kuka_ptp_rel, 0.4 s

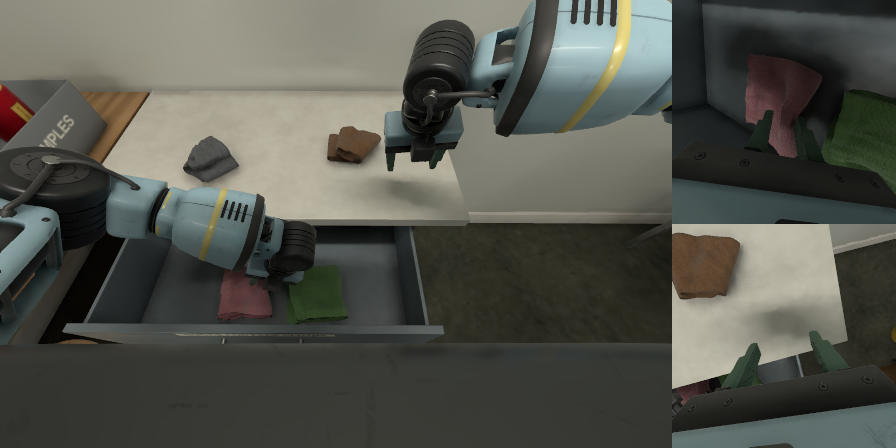R joints 131 30 -104 100 -99 82 -107, 561 -148 894, 25 -13 -96, -4 -99 13, 69. L joints 108 19 -120 102 70 -91 92, 403 176 668, 0 50 -86, 0 -86 -50, 31. Torso joints 363. Base. Head 0 58. Camera 199 0 1249, 53 0 -85, 0 -100 0

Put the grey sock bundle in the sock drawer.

L: PTP_REL {A1 5.03, A2 1.71, A3 4.20, A4 5.97, A5 5.15, A6 -1.87, A7 0.93}
L: GRIP(39.1)
